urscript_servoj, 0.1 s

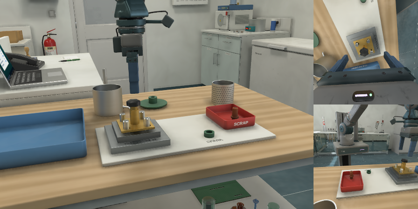R joints -25 43 -14 74 11 64 129, 647 181 165, 0 0 -100, -88 47 0, 110. Torso joints 556. Base. Camera 24 495 333, 81 -49 -31, -53 -85 -3
servoj([-0.4432, 0.7514, -0.2445, 1.2932, 0.1839, 1.1197, 2.2429])
rq_move(0)
set_torso([0.556])
set_base([0.000, 0.000, 0.0000])

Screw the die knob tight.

servoj([-0.4646, 0.6415, -0.2571, 1.4097, 0.1695, 1.1152, 2.2426])
set_base([0.000, 0.000, 0.0001])
